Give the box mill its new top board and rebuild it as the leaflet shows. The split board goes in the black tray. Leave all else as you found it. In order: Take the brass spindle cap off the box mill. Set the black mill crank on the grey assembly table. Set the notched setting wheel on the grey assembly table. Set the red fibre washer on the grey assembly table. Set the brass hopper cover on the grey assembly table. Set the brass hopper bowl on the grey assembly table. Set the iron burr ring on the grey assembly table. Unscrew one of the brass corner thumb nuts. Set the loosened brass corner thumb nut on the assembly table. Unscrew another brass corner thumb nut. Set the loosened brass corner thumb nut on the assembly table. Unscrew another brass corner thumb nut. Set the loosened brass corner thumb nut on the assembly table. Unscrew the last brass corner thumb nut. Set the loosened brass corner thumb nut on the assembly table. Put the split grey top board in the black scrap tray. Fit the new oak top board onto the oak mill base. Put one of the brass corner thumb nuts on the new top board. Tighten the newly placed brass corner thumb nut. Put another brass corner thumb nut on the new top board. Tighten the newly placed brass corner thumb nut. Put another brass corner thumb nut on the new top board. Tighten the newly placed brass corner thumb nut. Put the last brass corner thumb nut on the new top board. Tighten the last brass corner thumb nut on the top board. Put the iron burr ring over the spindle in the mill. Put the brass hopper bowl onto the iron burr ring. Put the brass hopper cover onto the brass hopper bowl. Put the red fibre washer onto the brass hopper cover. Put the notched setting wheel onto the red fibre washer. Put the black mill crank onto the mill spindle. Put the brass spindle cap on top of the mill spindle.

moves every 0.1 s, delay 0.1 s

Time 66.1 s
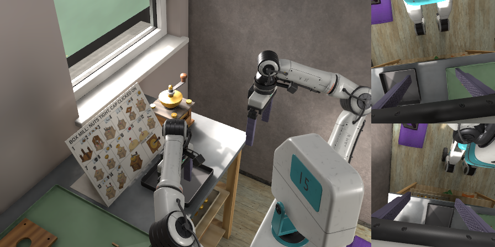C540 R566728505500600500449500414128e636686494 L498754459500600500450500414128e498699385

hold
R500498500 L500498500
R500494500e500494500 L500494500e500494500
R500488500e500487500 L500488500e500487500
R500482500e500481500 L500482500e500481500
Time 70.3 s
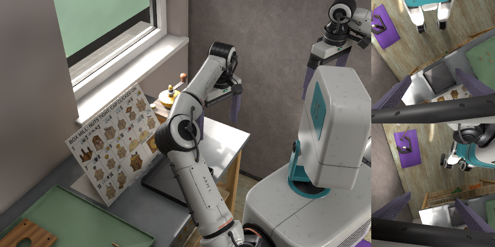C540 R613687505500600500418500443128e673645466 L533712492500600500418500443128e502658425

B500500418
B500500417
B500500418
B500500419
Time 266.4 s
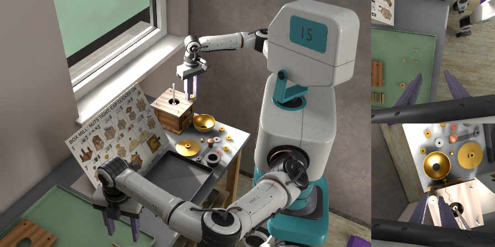C540 R513776617500600500412500453031e588709625 L461752420500600500596500473064e523686376

R499500500500560500500
R499500500500560500500
R500500500500560500500
R500500500500560500500
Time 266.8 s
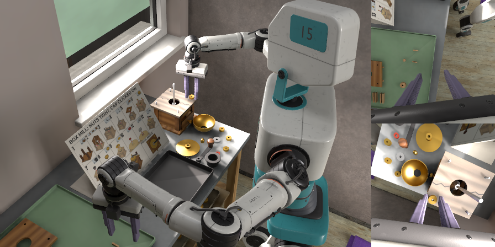C540 R513776617500600500408500540031e587708625 L461752420500600500596500473064e523686376

R501500500500560500500e501496501
R500500500500560500500
R500499500500560500500
R500500500500560500500
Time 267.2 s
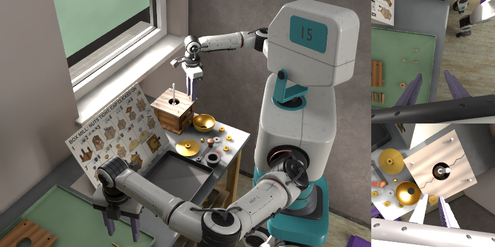C540 R513776617500600500474500597031e587708625 L461752419500600500596500473064e523686376

R500500500500560500500
R500500500500560500500
R500500500500560500500
R500500500500560500500
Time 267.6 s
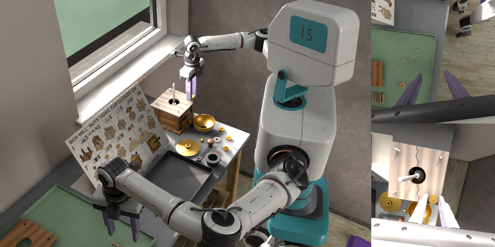C540 R513776617500600500560500580031e587708625 L461752420500600500596500473064e523686376

R500500500500560500500
R500500500500560500500e499498500
R500500500500560500500
R500500500500560500500
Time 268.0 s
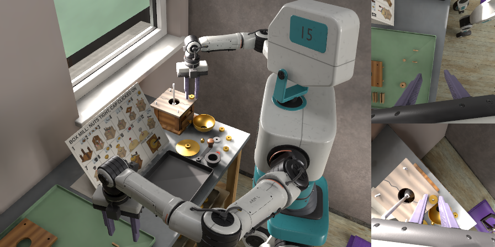C540 R513776617500600500600500503031e587709625 L461752420500600500596500473064e523686376

R500501500500560500500
R500500500500556500469
R500500500500535500500
R500500500500513500500
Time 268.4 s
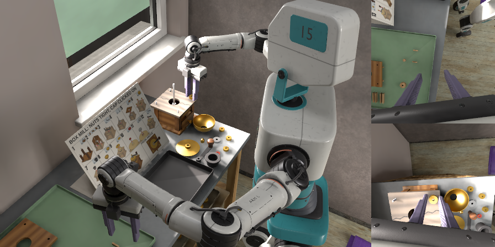C540 R513776617500600500566500425031e588709625 L461752420500600500596500473064e523686376

hold
hold
hold
R500500500500475500500e498497500
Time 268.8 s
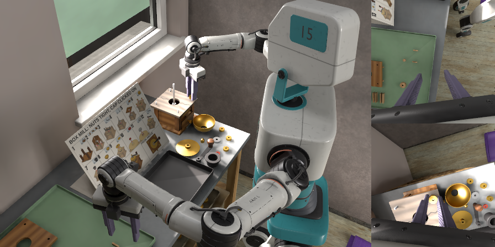C540 R513776617500600500557500418023e588709625 L461752420500600500596500473064e523686376

R500500500500450500500
R500500500500440500500
R500500500500440500500
R500500500500440500500
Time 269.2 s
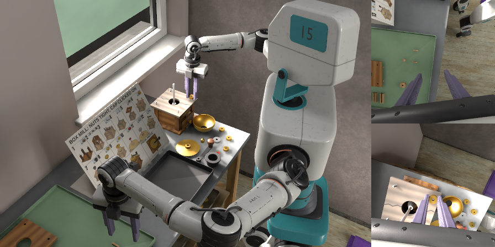C540 R513776617500600500593500464023e588709625 L461752420500600500596500473064e523686376

R500500500500440500500
R499500500500440500500e499498500
R499500500500440500500
R499500500500440500500
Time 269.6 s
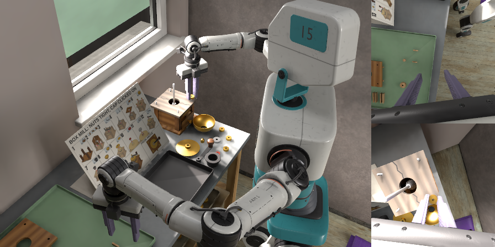C540 R513776617500600500580500559023e587709625 L462752420500600500596500473064e523685376

R499500500500440500500
R499500500500440501500
R499500500500440501500e501496501
R499500500500440500500
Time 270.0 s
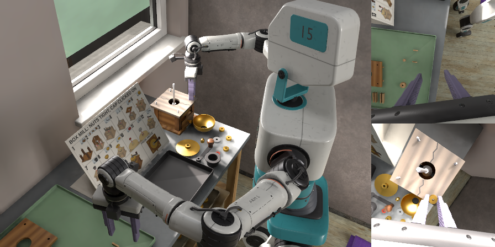C540 R513776617500600500504500600023e587709625 L462752420500600500596500473064e523685376

R499500500500440500500
R499500500500439501500
R499500500500439501500
R499500499500440500500
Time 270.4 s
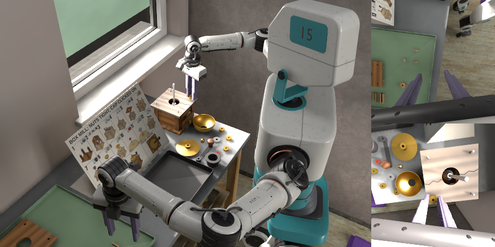C540 R513776617500600500432500573023e587708625 L461752420500600500596500473064e523686376

R499500499500440500500
R499500499500440501500
R499500499500440500500e500498500
R499500499500440500500
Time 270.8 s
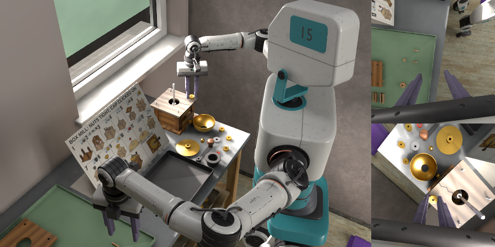C540 R513776617500600500402500481023e587709625 L461752420500600500596500473064e523686376

R500500500500440500500
R500499500500440500500
R500499500500444500500
R500500500500465500500
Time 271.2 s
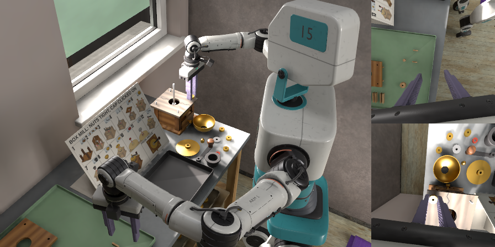C540 R513776617500600500453500412023e587708625 L461752420500600500596500473064e523685376

R500500500500487500500
R500500500
hold
hold
R500496500
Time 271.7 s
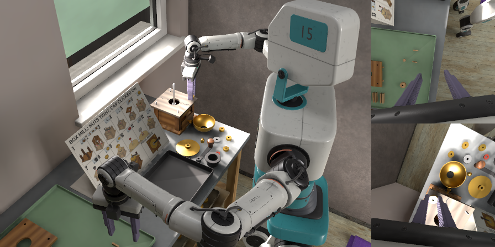C540 R513776617500600500473500404023e587709625 L461752420500600500596500473064e523685376

R500491500
R500489500
R501490500e500493501
R500494500
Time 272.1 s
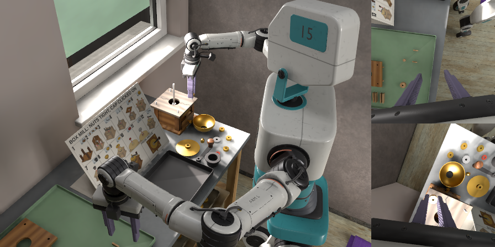C540 R513772617500600500473500404023e587708625 L461752420500600500596500473064e523685376

R500498500
hold
hold
R510499494500515500500
R520500488500531500500
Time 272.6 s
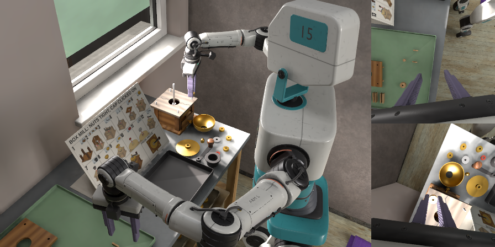C540 R513771616500600500470500405023e587706625 L461752420500600500596500473064e523685376

R531507482500540500500
R537515478499544500500
R540519477499545500500
R540520476499544500500
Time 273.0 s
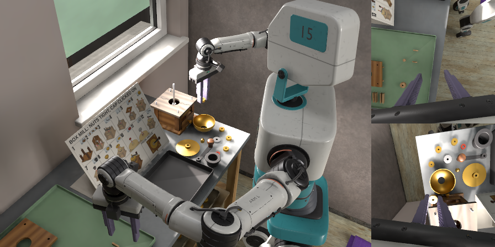C540 R527775608499600501421500439023e598707627 L461752420500600500596500473064e523685376

R539520476499543500500
R539521477499543499500
R539522477499543499500
R538524477499544500500
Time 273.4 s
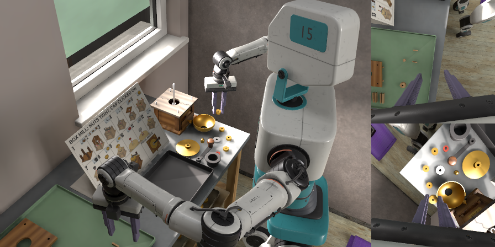C540 R544785598500600500400500499023e612708626 L461752420500600500596500473064e523685376

R536527479500546500500
R532530481500545500500
R522529487499539500500
R513526493499530500500
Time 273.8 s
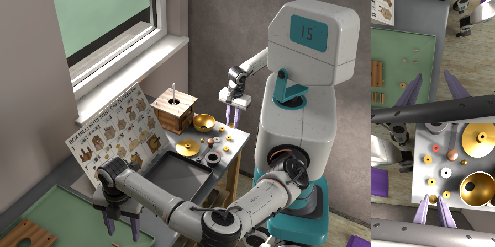C540 R559797589500600501420500560023e620707625 L461752420500600500596500473064e523685376

R505521497500517500500
R501515499500506500515
R500508500
hold
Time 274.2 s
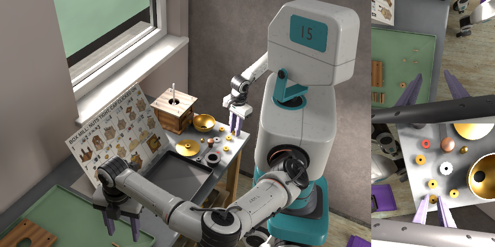C540 R561805588500600500435500576023e619708625 L461752420500600500596500473064e523685376

hold
hold
hold
R499484499498498501500
R498467499495497503500
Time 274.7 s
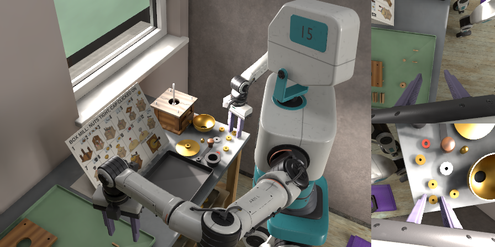C540 R561804588500600500435500576038e619708625 L461752420500600500596500473064e523685376

R496456500493496505500e532490491
R491452501492495505525e530496491
R482454505491494506500
R473460510491493507500
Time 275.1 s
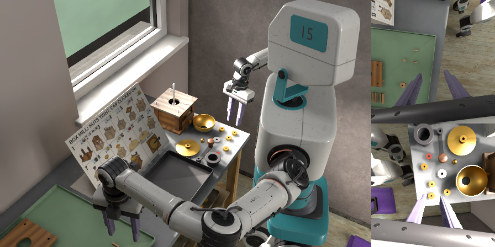C540 R558785588493599489430503571038e631704621 L462752420500600500596500473064e523686376

R464469514491493507500
R457477517491494507500
R454485519492495506500
R453491519493495506500
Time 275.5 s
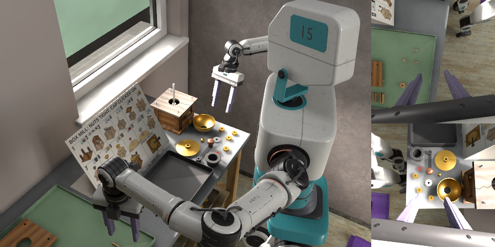C540 R542773595485596475423504563063e628705622 L461752420500600500596500473064e523685376

R452494520494495507500
R452494520494496507500
R454494520494496507500
R456495519495496507500
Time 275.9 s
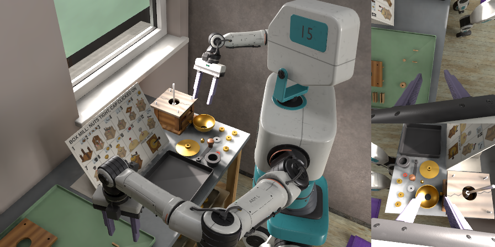C540 R521770603478591464418503557063e613706626 L461752420500600500596500473064e523685376

R464496516496497506500
R474497512497498504500
R486498507
hold
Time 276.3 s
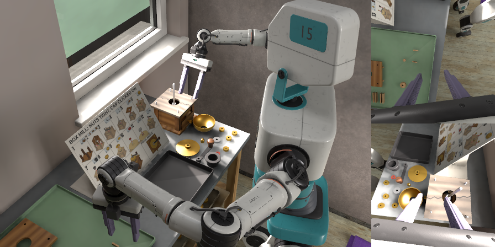C540 R508768609474587457415501553063e600708627 L461752420500600500596500473064e523685376

hold
hold
hold
R497510496
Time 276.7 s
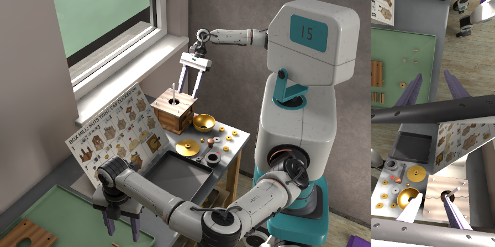C540 R507768609474587457415500553063e599709627 L461752420500600500596500473064e523685376

R494520491e495501500
R494522489
R494518491
R496514493
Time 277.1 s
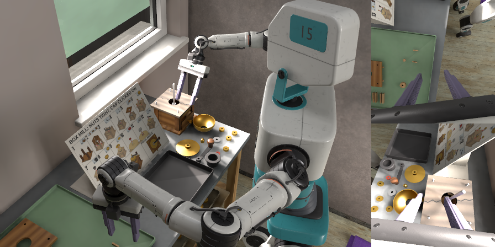C540 R505775606474587458415501553063e597709626 L461752420500600500596500473064e523685376

R497510495
R499505497
hold
hold
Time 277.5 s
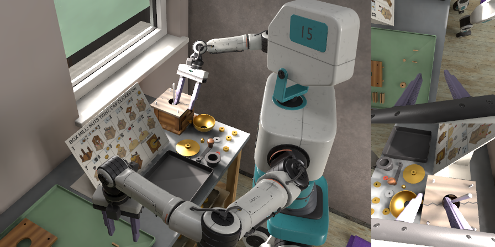C540 R504779604474587458415500553063e595710626 L461752420500600500596500473064e523685376

R500500500500499501460
R500500500500499501460
R500500500500500500460
hold
R500500500500500500460
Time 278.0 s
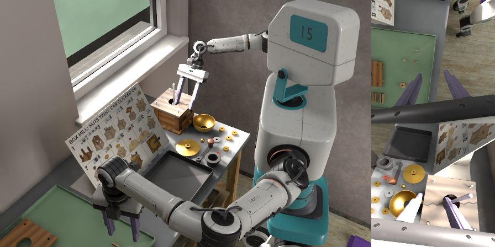C540 R504779604473586457415500553063e596710626 L461752420500600500596500473064e523685376

R500500500500500500490
R500500500500500499490
R500500500500500499490
hold
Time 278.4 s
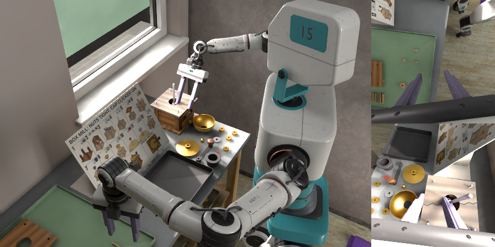C540 R504779604473587458415500553051e596710626 L461752420500600500596500473064e523685376

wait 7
R500496500
R500492500
R499490500
R500488500
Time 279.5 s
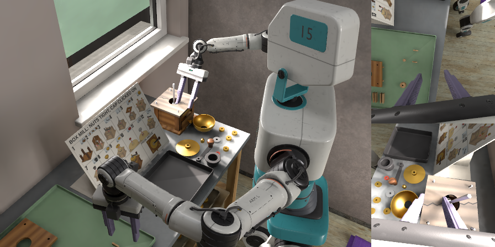C540 R504778604474587457415501553051e595710626 L461752420500600500596500473064e523685376

R500480501500500501500
R500471501
R500462500
R500457500
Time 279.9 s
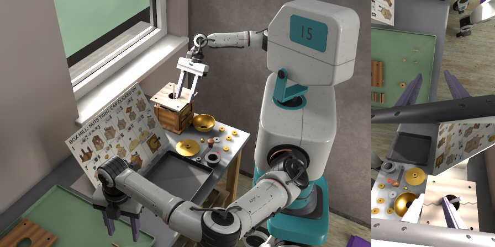C540 R504769604474587458415500553051e596708626 L461752420500600500596500473064e523685376

R500457500
R500459498
R502460491
R505464481e500488499
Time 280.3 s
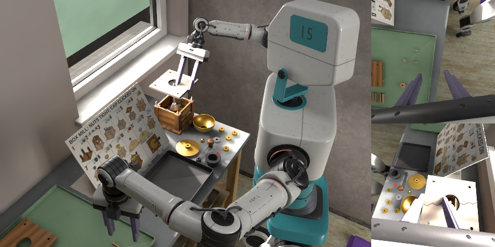C540 R504751604474587458415500553051e595705626 L461752420500600500596500473064e523685376

R509482466e506494501
R512501456e511501501
R513516453e511504501
R512522454e507504500
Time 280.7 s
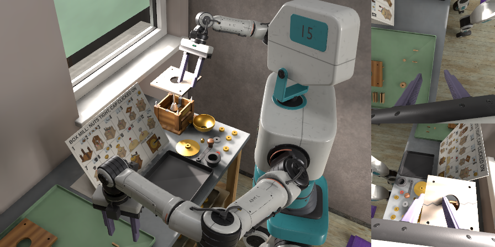C540 R507743591473587458415499553051e598703626 L461752420500600500596500473064e523685376

R511525454e503503500
R509525454
R507526454
R505526454
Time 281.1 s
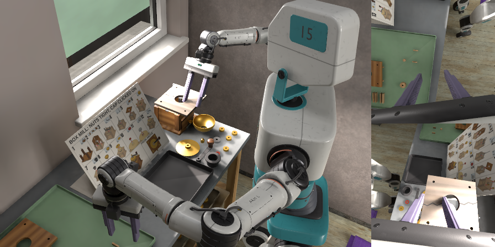C540 R512753571473587458415500553051e599704627 L461752420500600500596500473064e523685376

R503525454
R500525454
R497525454
R495525454
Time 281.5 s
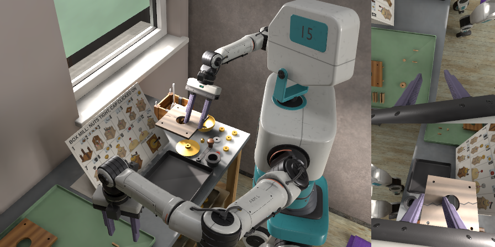C540 R513765551474587458415500553051e590707626 L461752420500600500596500473064e523685376

R493524454e457507486
R492524454
R491524455
R492524457
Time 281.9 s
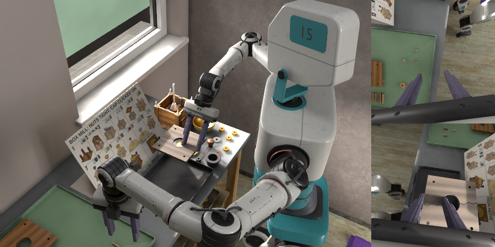C540 R510776530474587458415500553051e571711620 L461752420500600500596500473064e523686376

R493519465
R495513474
R497507487
R499502496
